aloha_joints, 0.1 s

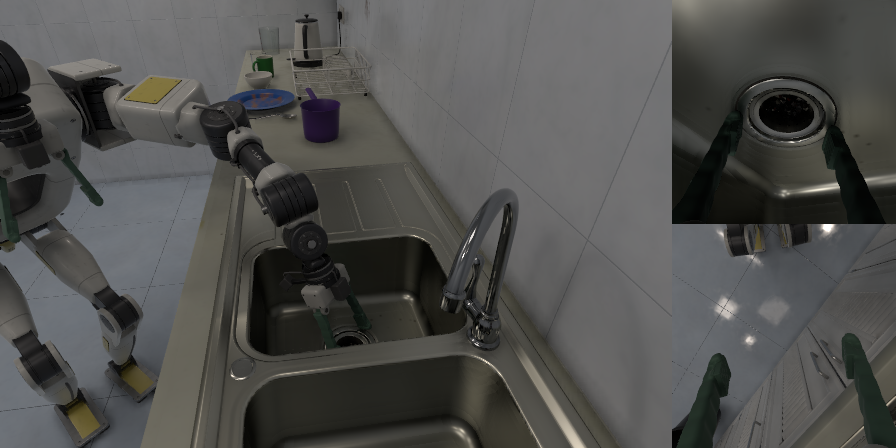R joints 170 2 -90 98 -84 44 -171, 455 18 981, -9 1 -100, 0 100 1, 124. L joints 129 18 -104 43 -58 -3 123, 895 304 683, 41 4 -91, -9 100 0, 90. Torso joints 205. Camera 1213 -142 1356, -51 65 -57, 79 61 -2
[2.257, 0.313, -1.824, 0.758, -1.017, -0.056, 2.144, 0.73, 2.961, 0.028, -1.570, 1.707, -1.459, 0.765, -2.985, 1.00, 0.205]

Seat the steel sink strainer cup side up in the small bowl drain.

[2.290, 0.324, -1.806, 0.780, -1.055, -0.058, 2.147, 0.73, 2.961, 0.029, -1.569, 1.708, -1.459, 0.765, -2.985, 1.00, 0.205]
